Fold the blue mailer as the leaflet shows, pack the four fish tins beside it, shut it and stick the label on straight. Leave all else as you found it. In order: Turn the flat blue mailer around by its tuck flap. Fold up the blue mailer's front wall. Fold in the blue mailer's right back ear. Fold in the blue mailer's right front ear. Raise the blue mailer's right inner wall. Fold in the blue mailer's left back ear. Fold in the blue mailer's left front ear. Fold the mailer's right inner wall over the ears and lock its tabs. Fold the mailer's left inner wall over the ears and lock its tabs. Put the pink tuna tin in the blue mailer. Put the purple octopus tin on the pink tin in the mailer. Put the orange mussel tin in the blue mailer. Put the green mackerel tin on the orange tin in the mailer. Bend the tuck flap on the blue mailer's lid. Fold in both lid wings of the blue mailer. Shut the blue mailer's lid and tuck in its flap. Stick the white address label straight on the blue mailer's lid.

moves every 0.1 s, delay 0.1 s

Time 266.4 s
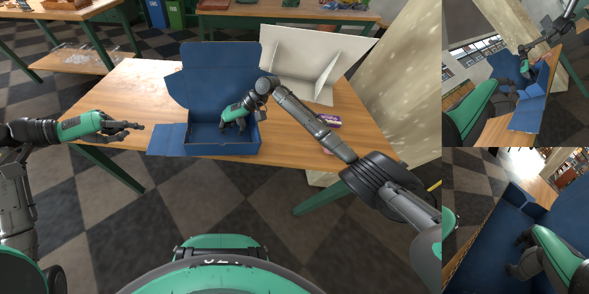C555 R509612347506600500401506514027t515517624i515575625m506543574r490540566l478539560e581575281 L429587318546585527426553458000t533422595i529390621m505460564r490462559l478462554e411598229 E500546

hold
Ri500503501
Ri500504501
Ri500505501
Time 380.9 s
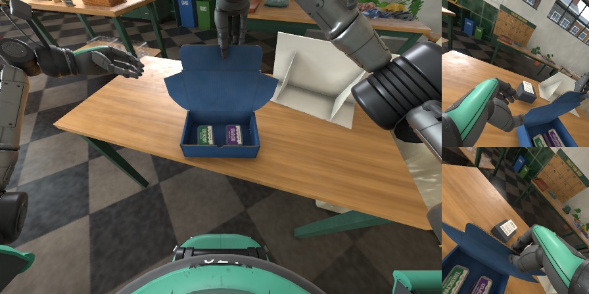C555 R501544362500600500500500600000t516538624i522550625m505551624r487550622l473549609e568534299 L436558360588547499499500400035t515478624i521428625m504428626r487428622l472425609e393573260 E500546

Rr501495498
hold
hold
R500500497509501500500
R500501494517501499500
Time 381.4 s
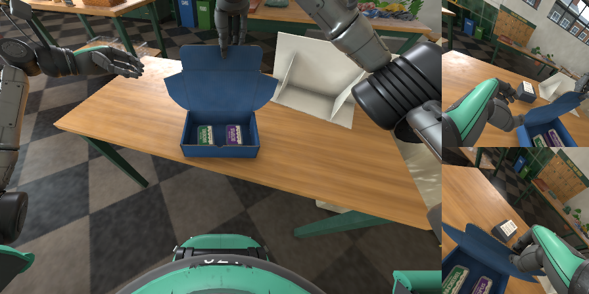C555 R500544362500600500500500600000t515538624i520550625m504551624r487550622l472549609e568534299 L436558360588547499499500400035t515478624i521428625m504428626r487428622l472425609e393573260 E500546

R500503491522501499500
R500504491522501500500
R500506492522500500500t503527488m500495498r502494497l502497499
R501508493522500500500e519510493
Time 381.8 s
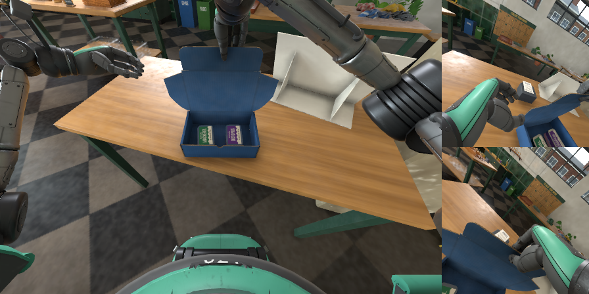C555 R500544359500594533500467594000t515538624i520550625m504551624r487550622l472551610e577539297 L436558360588547499499500400035t515478624i521428625m504428626r487428622l472425609e393573260 E500546

R501509493522501500500
R501511494522502500500
R500513496522501500500
R501516497522501500500
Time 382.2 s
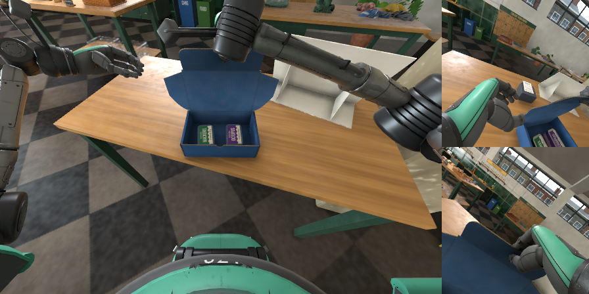C555 R500545357500580560500440580000t515538624i520550625m503551625r487550622l472553610e583543295 L436558360588547499499501400035t515478624i521428625m504428626r487428622l472425609e393573261 E500546

R501519497522501500500e508514494
R501522498521502500500
R501525500521501500500
R501527502521501500500
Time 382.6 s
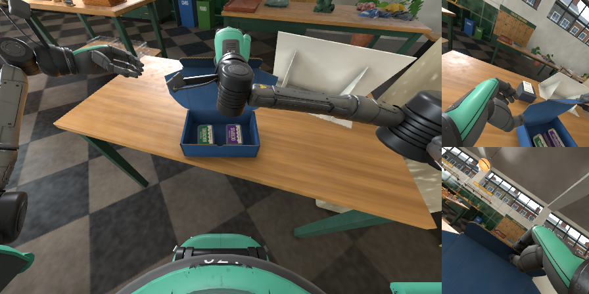C555 R500549356501558582500418558000t515539624i521551626m503551625r487550622l472550609e586548292 L436557360588547499499500400035t515478624i521428625m504428626r487428622l472425609e393573260 E500546

R501528502522501500500
R501528502522501500500e495517496
R501528502522500500500e493516497
R501527503521500500500e491516498
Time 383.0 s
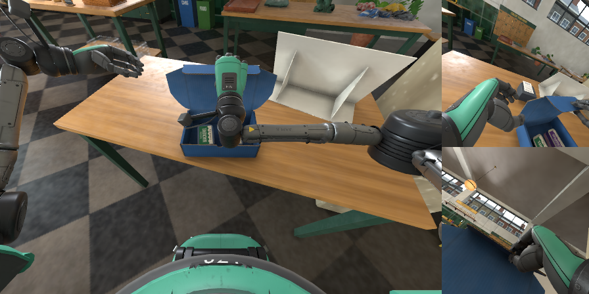C555 R500556357501529596500404529000t515538624i521551626m503552625r487550622l474548609e585555291 L436558360588547499499501400035t515478624i521428625m504428626r487428622l472425609e393573260 E500546

R501528503520500500500e488518499
R501527503519500500500t502526489l499500500e486516500
R501522502511500500500
R501515502503500500500t503526488i499480491m502490495r501494497
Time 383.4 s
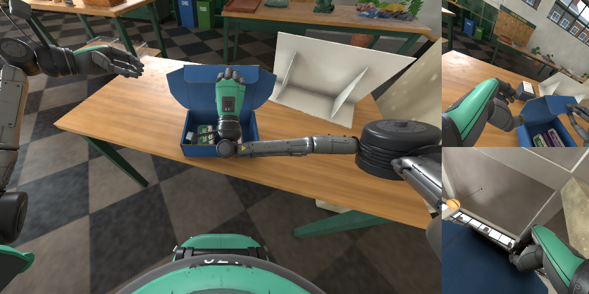C555 R500561357501502600500400502001t515539624i521554627m503555626r487553623l473547609e580560291 L436558360588547499499500400035t515478624i521428625m504428626r487428622l472425609e393573260 E500546

hold
hold
hold
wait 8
R501504502490500500500t501513495i500489496m500494498r501497499
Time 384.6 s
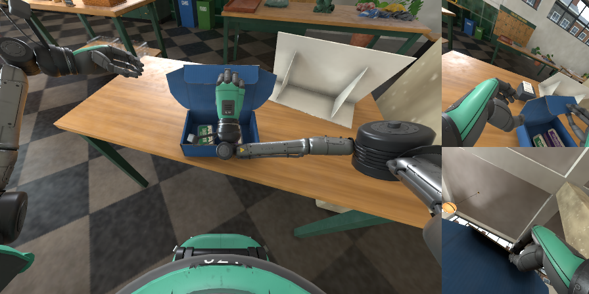C555 R500562357501501600500400501000t515539624i519554627m505555626r487553623l473547609e579560291 L436558360588547499499501400035t515478624i521428625m504428626r487428622l472425609e393573261 E500546

R501498501483500500500t500501500i500499500m500499500r500499500
R501493501480500501500t500499500i500501500m500501500r500501500l500501500
R501490501480500501500t500499500i500501500m500501500r500501499l500502500
R501487501481500501500t500499499i500501499m500502499r500502499l500503500
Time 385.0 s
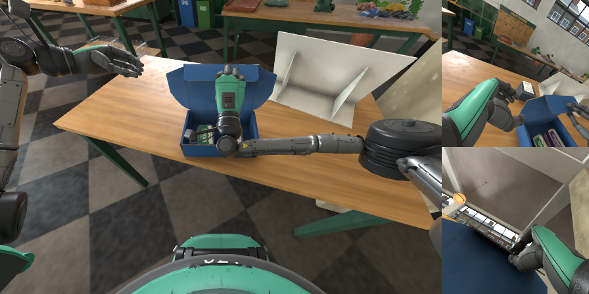C555 R500559357501522598500402522005t515537624i519556627m505557626r487555623l473548608e583557290 L436558360588547499499500400035t515478624i521428625m504428626r487428622l472425609e393573260 E500546

R501486500482500500500t500498499i499505500m500503499r500503500l500504500e507486502
R501485501483500500500t500491500i500512498m500508499r500511500l499511501e505485503
R501485503483500500500t500486501i501520497m500512500r501510499l499518501e503486503
R500484504483500501500t500487501i502522496m500512500r501513499l498518501e501488503
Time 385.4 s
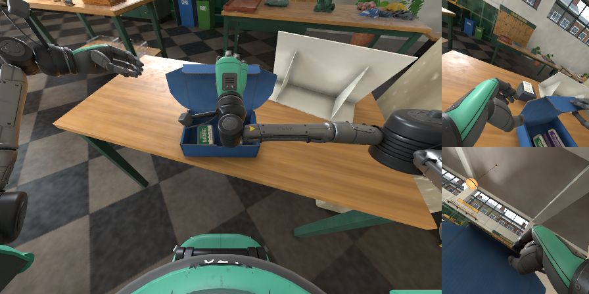C555 R501554357501545589500411545021t515529624i519565626m505565625r487564622l472560609e586552291 L436557360588547499499500400035t515478624i521428625m504428626r487428622l472425609e393573260 E500546

R500483502484500501500t500493500i502510499r500509499l500513500e499487503
R499478489489500500500i501499501m499503500l501508500e500488503
R499472475494500500500r500502500e500488503
R499470466496500500500i500496501e499489503
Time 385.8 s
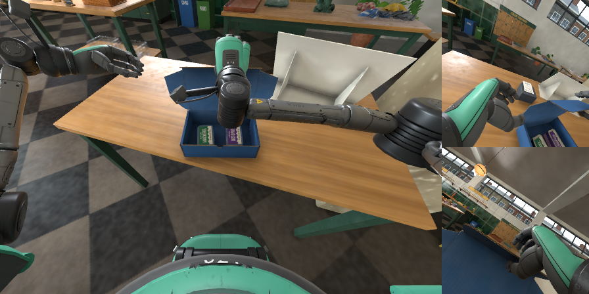C555 R500548355501558581500419558036t515522624i521575625m504572625r487572621l472574610e586549292 L435558360588547499499500400035t515478624i521428625m504428626r487428622l472425609e393573260 E500546

R500471467497500500500i500498500e497490503
R500481478e497492503
hold
hold
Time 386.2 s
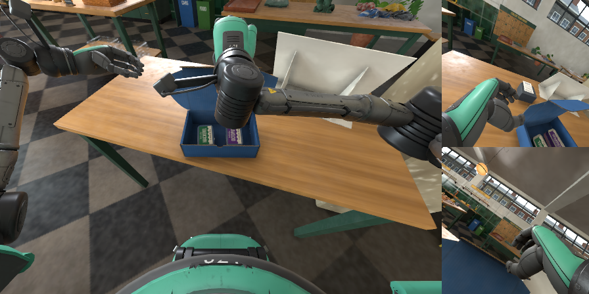C555 R500539344500561579500421561035t515522624i521572625m504572626r488573622l472574610e585544293 L436558360588547499499500400035t515478624i521428625m504428626r487428622l472425609e393573260 E500546

hold
R500500500
B497501499
B490506496
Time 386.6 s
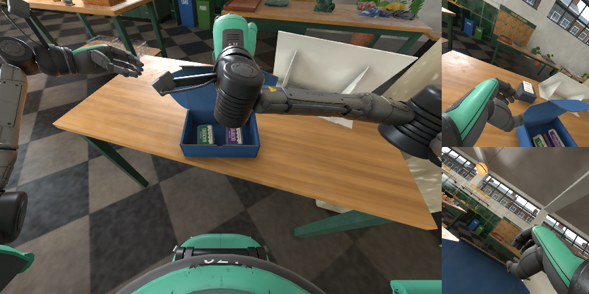C555 R500539344500561579500421561035t515522624i521572625m504572626r488573622l472574610e585544293 L436558360588547499499500400035t515478624i521428625m504428626r487428622l472425609e393573260 E500546

B484510492
B484510492
hold
hold
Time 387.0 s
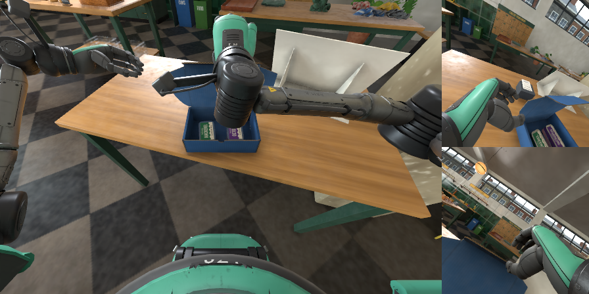C554 R500538344501560580500420560035t515522624i521572625m504572626r488573622l472574610e586544294 L436557360589546499499501400035t515478624i521428625m504428626r487428622l472425609e394573262 E500546

hold
hold
hold
hold
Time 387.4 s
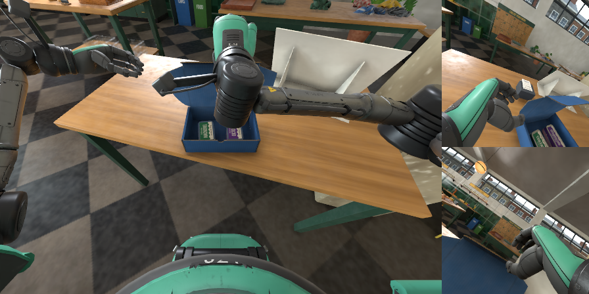C555 R500539344500561579500421561035t515522624i521572625m504572626r488573622l472574610e585544292 L436558360588547499499500400035t515478624i521428625m504428626r487428622l472425609e393573260 E500546

hold
hold
hold
hold
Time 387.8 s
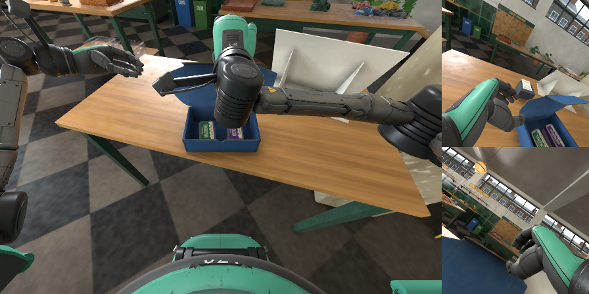C555 R500539344500561579500421561035t515522624i521572625m504572626r488573622l472574610e585544293 L435558360588547499499500400035t515478624i521428625m504428626r487428622l472425609e393573260 E500546

R522506507494496508500 L514506512500499500500
R544514515487492516500 L526511524
R560519521483490521500e570505447 L526510521
R560519521483490522500e561496443 L513503510500499501500
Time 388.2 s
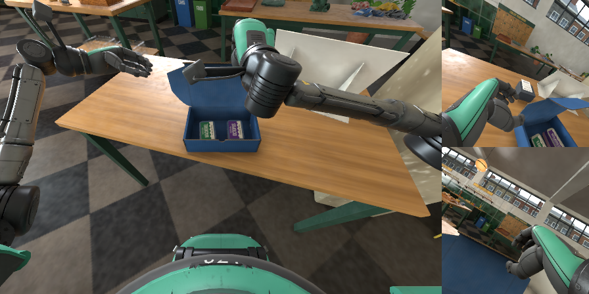C555 R513544349483570569507431572035t515522624i521572625m504572626r488573622l472575610e602547281 L443561367588547499499500400035t515478624i521428625m504428626r487428622l472425609e398574265 E500546

R554517520483490522500e551490443
R548515518483490522500
R543514517483490522500
R540514518483490521500
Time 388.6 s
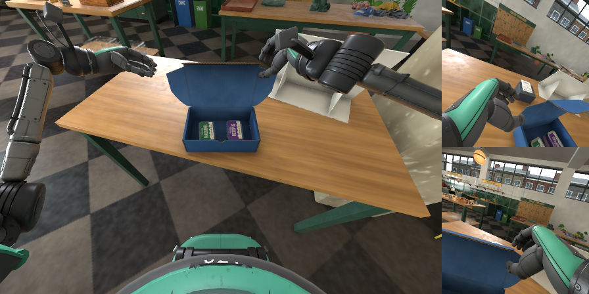C555 R532551356454575547513453587035t515522624i521572625m504572626r488573622l472575610e619543262 L443561367588547500500500400035t515478624i521428625m504428626r487428622l472425609e398574266 E500546

R536512518484490521500
R532511517485491520500
R529510516486492519500
R528510515486492519500e498507503
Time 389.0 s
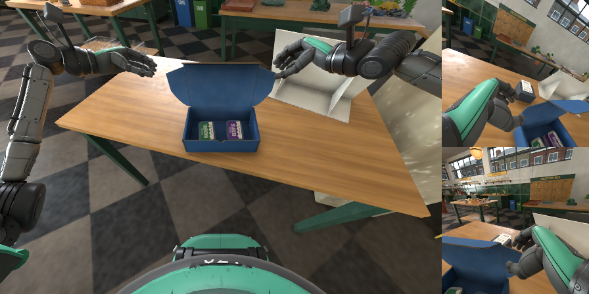C555 R542556361432569526511474596035t515522624i521572625m504572626r488573622l472575610e621541256 L443561367588547500500500400035t515478624i521428625m504428626r487428622l472425609e398574265 E500546

R528511515485491520500e494515509
R529513516484490520500
R523510513488491517500
R512505506494495510500
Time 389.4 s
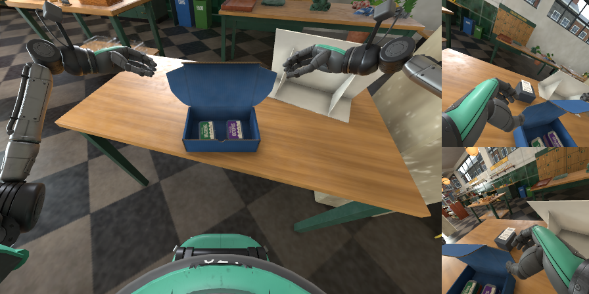C555 R553560367414551504502497600035t515522624i521572625m504572626r488573622l472575610e620545259 L443561367588547500500500400035t515478624i521428625m504428626r487428622l472425609e398574265 E500546

R502501500498499503500
hold
R499499499
R499500500 L501501500
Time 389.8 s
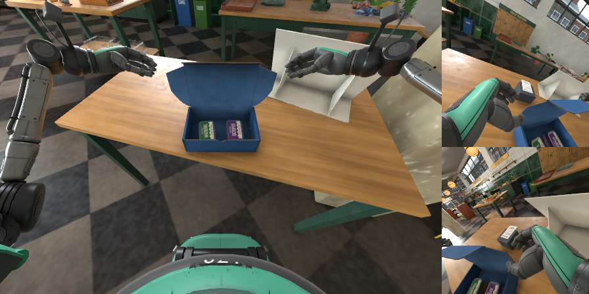C555 R555560367412547500500500600035t515522624i521572625m504572626r488573622l472575610e618548261 L443561367588547500500500400035t515478624i521428625m504428626r487428622l472425609e398574265 E500546

R492504501 L509505501
R483509501 L517509500
R477512501 L521511500499500500500
R477512501499500500500 L522512500
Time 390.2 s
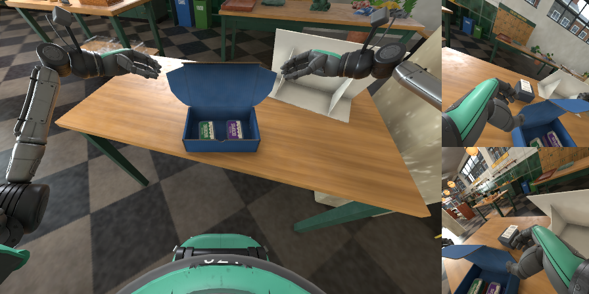C555 R549563368412547500500500600035t515522624i521572625m504572626r488573622l472575610e617549262 L448564367588547500500500400035t515478624i521428625m504428626r487428622l472425609e399575265 E500546

R477511501 L522511501
R479511501 L521511500
R487507500 L513506500
L505503500
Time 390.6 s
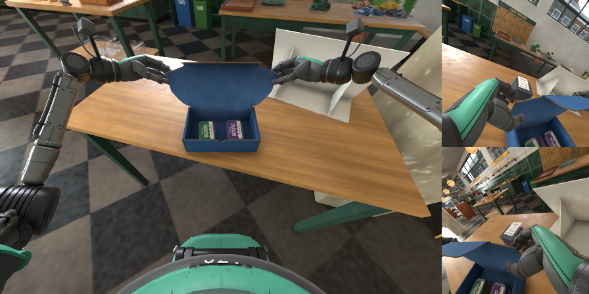C555 R541567368412547499500501600035t515522624i521572625m504572626r488573622l472575610e615551265 L456568367588547500500499400035t515478624i521428625m504428626r487428622l472425609e402578265 E500546

hold
hold
hold
Rt500504500i500495500m500494500r500495500l500496500 Lt500494500i500504500m500506500r500505500l500506500
hold
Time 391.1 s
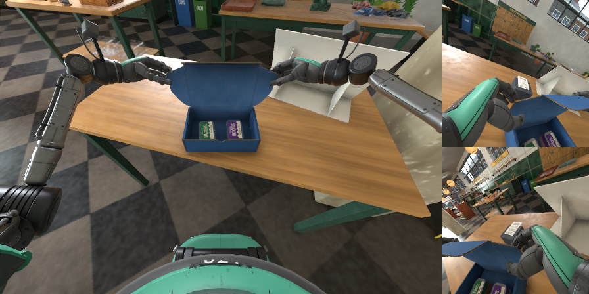C555 R541567368412547499500501600033t515522624i521571625m504571626r488571622l472574610e615551265 L456568368588547500500499400033t515477624i521429625m504430626r487429622l472427609e402578265 E500546

Rt500504500i500495500m500494500r500495500 Li500505500m500506500r500505500l500505500
Rt500504500i500495500m500494500r500495500l500495499 Lt500496500i500504500m500506500r500505500l500505500
Ri500495500m500494500r500495500l500495500 Lt500496500i500505500m500506500r500505500l500505500
Rt500503500i500495500m500494499r500495500l500495500 Lt500496500i500505500m500506499r500506500l500505500
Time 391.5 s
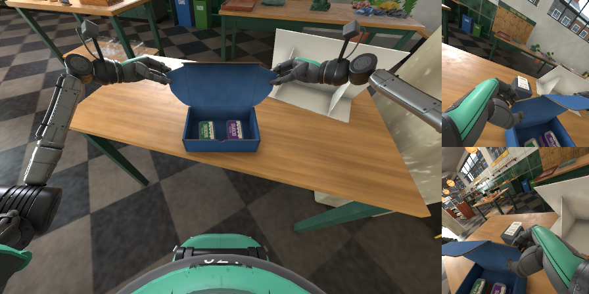C555 R541567368412547499500501600020t515528624i521564625m504562626r488564622l472567609e615551265 L456568368588547500500499400019t515470624i521435625m504438626r487436622l472434609e402578265 E500546

Rt500504500i500495500m500494499r500495500l500495500 Lt500496500i500505500m500506499r500506500l500505500
Rt500504500i500495500m500494500r500495500l500494500 Lt500496500i500505500m500505500r500506500l500505500
Rt500504500i500495500r500495500l500494500 Lt500496500i500505500m500505500r500506500l500505500
Rt500504500i500495500m500495500r500495500l500495500 Lt500495500i500505500m500505500r500506500l500505500
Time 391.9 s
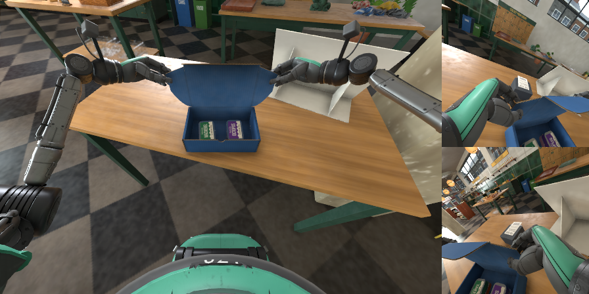C555 R541567368412547500500501600010t515532624i521557625m504556626r488558622l472561609e615551265 L456568368588547500500499400008t516466624i521441625m504445625r487443622l472440609e402578265 E500546

Rt500504500i500495500m500494500r500495500l500494500 Lt499495500i500505500m500505500r500506500l500505500
Rt500504500i500494500r500494500l500494500 Lt499495500i500505500l500505500
Rt500504500m500500499 Lt500500499i500505500m500500499
Lt501488496i500505498m500503498r501503499l500505500
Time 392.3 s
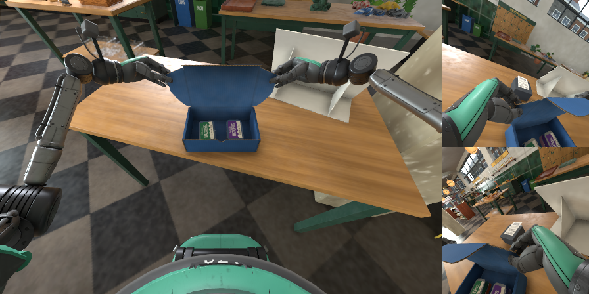C555 R541567368412547500500501600001t515536624i521552626m504552626r487552622l472554610e615551265 L456568368588547500500499400001t515464625i521447626m504448626r487448622l472446609e402578265 E500546

Rt501510497i500494497m501495498r500495500l500495500 Lt503477490i500509495m500506496r501504498
Rt502521491i499488494m501491497r501496498 Lt504468485i499513493m501509496r501505498
Rt503529486i498483492m501489496r501494497
Rm501491496r501494497 Lt503471487r501505498
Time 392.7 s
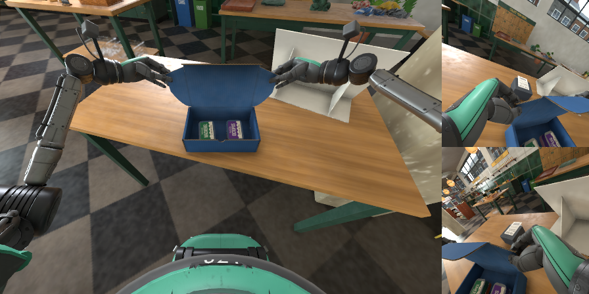C555 R541567368412547499500501600000t516538624i522551625m504550625r488550622l472549610e615551265 L456568367588547500500499400000t516460624i520448624m505448625r487449622l472450609e402578265 E500546

Rr501496498 Lm500509495
Rt503528486 Lt503472486
hold
hold
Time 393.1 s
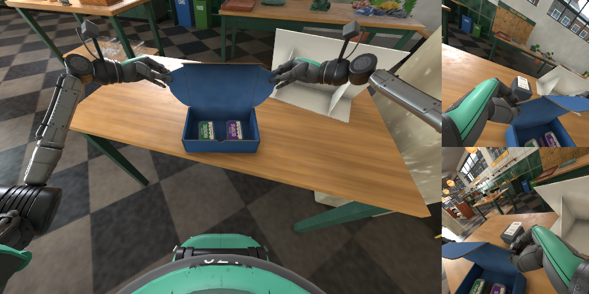C555 R541567368412547500500501600000t517538624i524550625m505550625r488549621l472549610e615551264 L456568367588547500500500400000t516460624i520448625m504448625r488449622l472450609e402578265 E500546

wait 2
R499498499
hold
R499498499
Rm499491495 L500499499
hold
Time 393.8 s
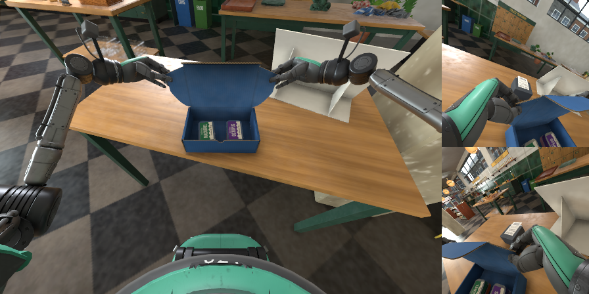C555 R541567368412547500500501600000t517538624i524550625m504550625r488549621l472549610e615551264 L456568367588547500500500400000t516460624i520448625m504448625r488449622l472450609e402578265 E500546

hold
R499500496500507500500 L500500496499492500500
R499500493500514499500 L500500493500485500500t503473487r501506497
R499499489500518499500 L500499489500482500500
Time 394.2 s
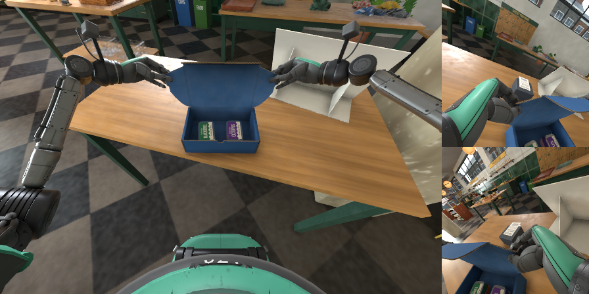C555 R541567367412548507509501600000t516538624i524550625m502549625r488549621l472549610e617548262 L456568367588548508510499400000t516460624i520448625m504448625r488449622l472450609e400579261 E500546

R499499489500518500500 L501499490500483499500
R498500490500516501500 L501500491500483499500
R497500491500516500500i496484492m503490495r500497498 L503500492501483500500
R496500491500517500500 L504500491500483500500
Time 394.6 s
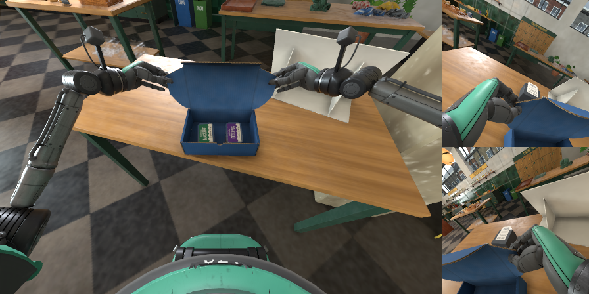C555 R541567364416548527531500595000t516538623i523550625m503550625r488550622l472549610e621544256 L456568364583547529533500406000t516460624i520448625m504448625r488448622l472450609e398582254 E500546

R495501491500518500500 L505501490500483499500
R494501490500519501500 L506501489500482499500
R494502490500520501500 L506501490500481500500
R493502490500520500500 L507502490500480500500
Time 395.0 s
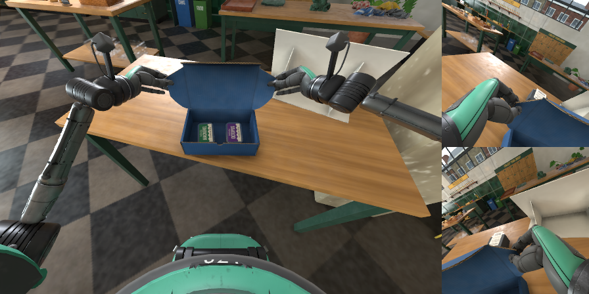C555 R540567361424547545551499586000t516538623i520550625m505550626r487551622l472549610e621548255 L457568361575547546552501415000t515460624i520448625m504448625r488448622l472450609e401587250 E500546

R492502491500520500500 L508502491500480499500e527518496
R490503490500519500500 L510503490500481499500
R488504490500519501500 L511504490500481499500
R487504489500519501500 L513504490500481499500
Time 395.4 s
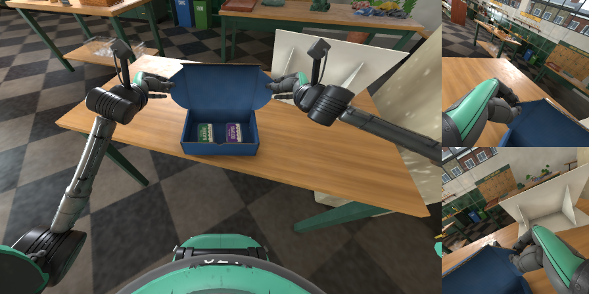C555 R538567358441546566574498567000t516539623i520550625m505550626r487551621l472549610e616556260 L459568357558546567575502434000t516460624i520448625m504448625r488448622l472450609e414596248 E500546

R485505490500520501500 L515505490500480499500
R483506491500520500500t503527487i500484492m500488493 L517506491500481498500e536511504
R481507490500519501500 L519507491500481498500e535509505
R480508490501517501500 L519508491501483499500e529505505
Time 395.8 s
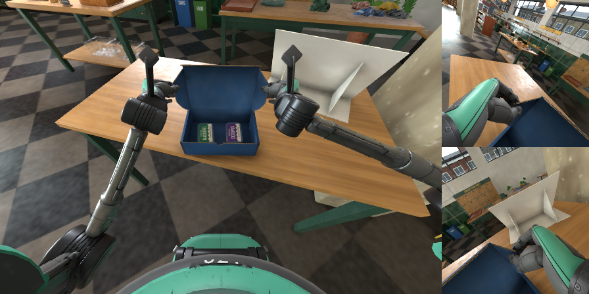C555 R533567354460543581589498545000t516538623i519551625m503550625r488549621l472549610e604565270 L464568353539544581590502456000t516460624i520448625m504448625r488449621l472450609e427600249 E500546

R481510491503514501500 L519510492503486499500e520503503
R484513490504510500500r500499500e473521508 L516512492505491499500e509503496
R489516488506505500500e484524494 L511515490507495499500e500504487
R492519486507501500500e492524484 L507517489508499500500t501473487r500502499
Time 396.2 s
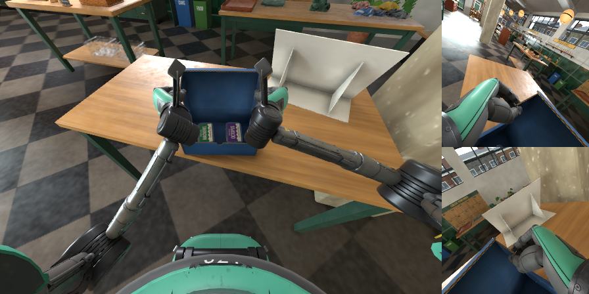C555 R528569350473536589595496531000t516538623i518552625m503550625r488547620l472549609e594573274 L469570349526536589595504470000t517460624i520447625m504449624r488452621l472450609e432602247 E500546

R494521486508499500500e498523479 L504519488508500500500
R495522486507499500500i501482492r500499500e499522477 L503520489508501500500
R497522488508499500500t502527488e499520475 L503520489509501500500
R497523489508499500500e499519475 L502521489509501501500
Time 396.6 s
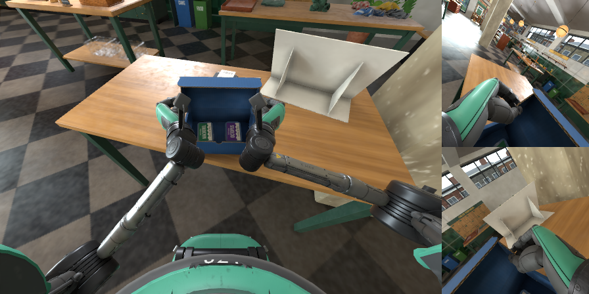C555 R528574343473523594595492529000t517538623i520552626m503550625r488547621l472549610e594582265 L469575343526523594596508472000t516460624i520446625m504448625r488453620l472450609e426603238 E500546

R498523489508498500500t500527488r501498499e499517475 L502522490509501501500
R498524490508499500500e498517475 L502522491509502500500
R499524492508499499500e498513478 L502522492509502500500
R498521494506499499500 L502519494507501501500
